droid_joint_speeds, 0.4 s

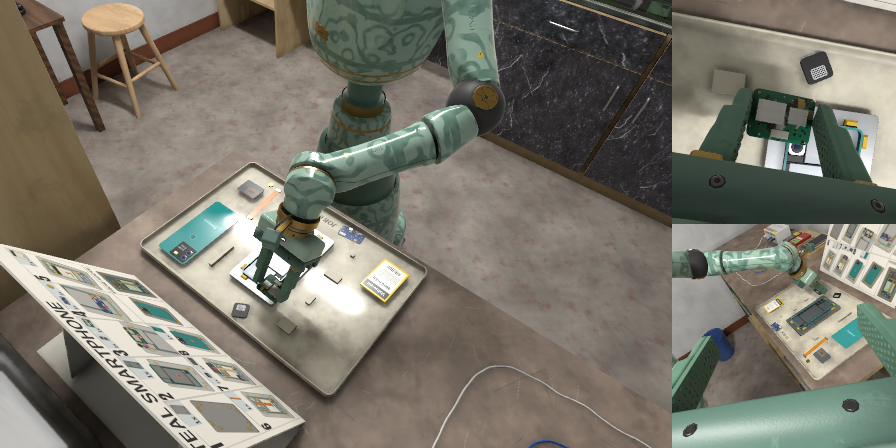R joints 50 45 -34 118 -88 70 -47, 405 -69 436, 4 95 -30, 99 -7 -10, 110. L joints 25 54 -34 81 58 -65 -125, 507 484 65, 45 16 -88, 33 -94 0, 49. Torso joints 452. Camera 662 890 748, -36 -53 -77, -86 50 6

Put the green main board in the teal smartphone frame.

[0.00, 0.00, 0.00, 0.00, 0.00, 0.00, 0.01, 0.00, 0.11, -0.25, -0.12, 0.04, -0.04, -0.41, 0.43, 0.64, 0.000]
